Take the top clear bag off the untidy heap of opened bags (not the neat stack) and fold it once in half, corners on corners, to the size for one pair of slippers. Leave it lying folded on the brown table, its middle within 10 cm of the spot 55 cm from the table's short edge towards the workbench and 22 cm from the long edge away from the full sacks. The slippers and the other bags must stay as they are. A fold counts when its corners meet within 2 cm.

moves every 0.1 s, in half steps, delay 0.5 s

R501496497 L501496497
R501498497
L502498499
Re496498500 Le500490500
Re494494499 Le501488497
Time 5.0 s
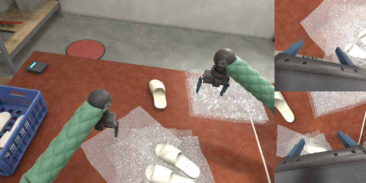C546 R607687433500600500599500487110e706682375 L478701377500600500599500487110e417697280

Re496492498 Le502486496
Re496494498 Le501486494
Re496492498 L501498497e501482494
Re496490498 Le501482494
Re498486497 Le503478493
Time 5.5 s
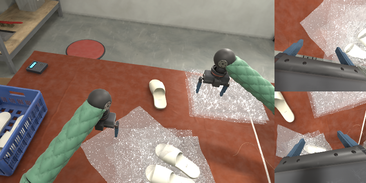C546 R607687433500600500599500487110e706682375 L478701377500600500599500487110e417697280

Re497486495 Le505476492
Re497484495 Le504474491
R503498498e497482495 Le504474491
Re497484495 Le504472491
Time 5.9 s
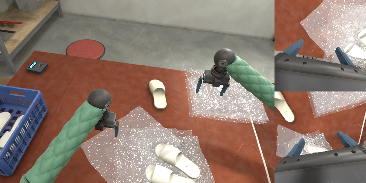C546 R607687433500600500599500487110e707680374 L478701377500600500599500487110e418695278

Re496482493 Le505470492
R501498497e496480493 Le505470492
Re497480495 Le505470492
Re494480494 Le503470493
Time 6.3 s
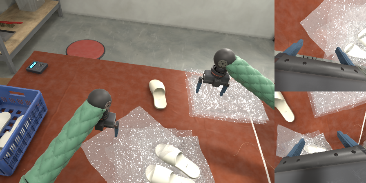C546 R606687433500600500599500487110e708676372 L478701377500600500599500487110e419690275

Re494480494 Le503468493
Re494480494 Le504468495
Re494480494 Le504470495
Re494478494 Le504468495
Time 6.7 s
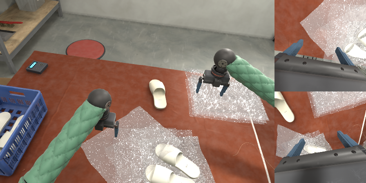C546 R607687433500600500599500487110e709672371 L478701377500600500599500487110e421685272

Re494478494 Le504468495
Re492478495 Le505468497
Re492478495 Le503468498
Re492482495 Le504474500
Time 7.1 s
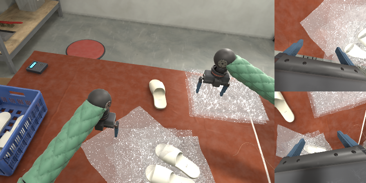C546 R607687433500600500599500487110e710667369 L478701377500600500599500487110e422679269

R502496499e492486498 L502496496e504480502
Re492488498 Le502482503
Re493490500 Le502484503
Re493492500 L501494497e501488506
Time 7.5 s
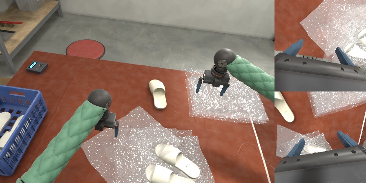C546 R607687433500600500599500487110e710662367 L478701377500600500599500487110e423672267

R502496496 Le501490506
hold
hold
R502496499 L502496499
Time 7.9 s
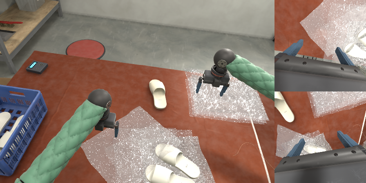C546 R607687433500600500599500487110e710658366 L478701377500600500599500487110e424668265

hold
hold
hold
L499520514500484500494e487472524
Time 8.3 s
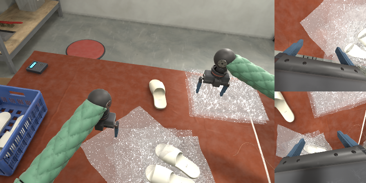C546 R607687433500600500599500487110e710657365 L478701377500600500599500487110e424666264

L498546532500468500487e487472536
L496554535500464500500
L497556537501462502488
L499554536503464501500
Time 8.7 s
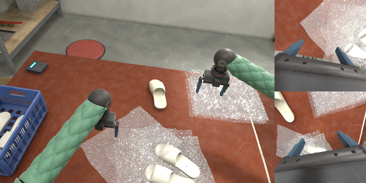C546 R607687433500600500599500487110e710657365 L478701377500600500599500487110e424666265

L499552536502464499493
L499554536500464500500
L499552536501464502493
L499554536503464501500
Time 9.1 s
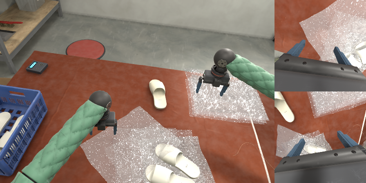C546 R607687433500600500599500487110e710657365 L477711384500600499599500510090e423663269

L499554536502464499494
R501496497 L497552537500464500500
L498550534501466502500
L500528519503480501500
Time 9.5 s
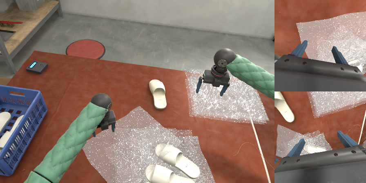C546 R607687433500600500599500487110e710657365 L476724393500600499593500537076e429674275

L502506503
hold
L501496497501500502500
hold
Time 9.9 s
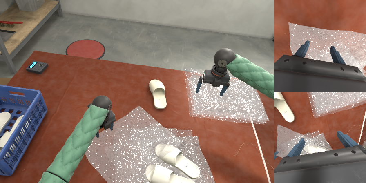C546 R607687433500600500599500487110e710656365 L475737401500600499579500562070e438685280

hold
hold
hold
L501492497
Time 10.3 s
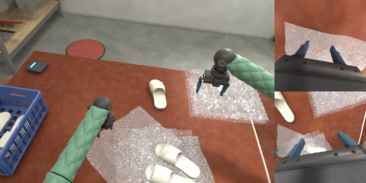C546 R607687433500600500599500487110e710656365 L475740403500600500575500566070e441689281

L500490496
hold
hold
L502514499
L502532499
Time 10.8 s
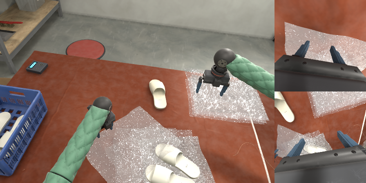C546 R607687433500600500599500487110e710657365 L475740403500600500575500566070e441689281

L501538497499500498500
L501532497
L502518499
hold
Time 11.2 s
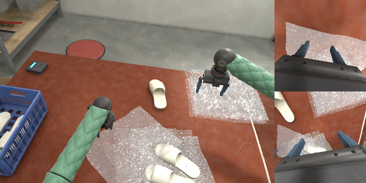C546 R607687433500600500599500487110e710657365 L475739403500600500575500566070e441689281

hold
L501496497
hold
L499502498
